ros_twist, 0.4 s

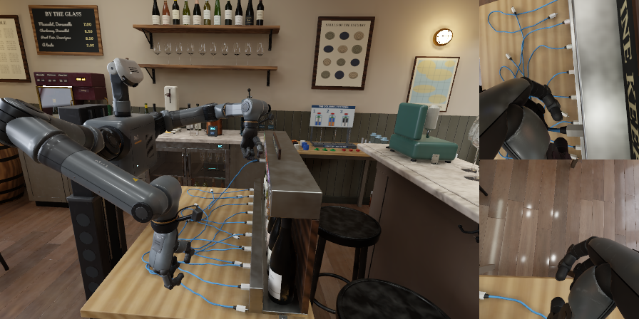R 426 -461 178, 34 50 -80, -41 -69 -60, 11, tips 17 27 107, 26 66 109, 6 43 75, -13 41 67. L 602 27 339, 33 -61 -72, 45 -57 69, 12, tips 17 -27 108, 26 -66 109, 6 -44 75, -13 -40 67. Base. Camera 601 -997 636, -7 96 -28, 100 8 2

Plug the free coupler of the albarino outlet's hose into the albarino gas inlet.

right_twist: {linear: {x: 0.000, y: 0.001, z: 0.001}, angular: {x: 0.00, y: 0.00, z: 0.00}}
right_gripper: {position: 0.012}
right_thumb: {thumb_x: 0.000, thumb_y: 0.000, thumb_z: 0.000}
right_index: {index_x: 0.000, index_y: 0.000, index_z: 0.000}
right_middle: {middle_x: 0.000, middle_y: 0.000, middle_z: 0.000}
right_ring: {ring_x: 0.000, ring_y: 0.000, ring_z: 0.000}
left_twist: {linear: {x: -0.178, y: 0.089, z: 0.030}, angular: {x: 0.13, y: 0.02, z: 0.00}}
left_gripper: {position: 0.011}
left_thumb: {thumb_x: 0.000, thumb_y: 0.000, thumb_z: 0.000}
left_index: {index_x: 0.000, index_y: 0.000, index_z: 0.000}
left_middle: {middle_x: 0.000, middle_y: 0.000, middle_z: 0.000}
left_ring: {ring_x: 0.000, ring_y: 0.000, ring_z: 0.000}
cmd_vel: {linear: {x: 0.000, y: 0.000}, angular: {z: 0.000}}
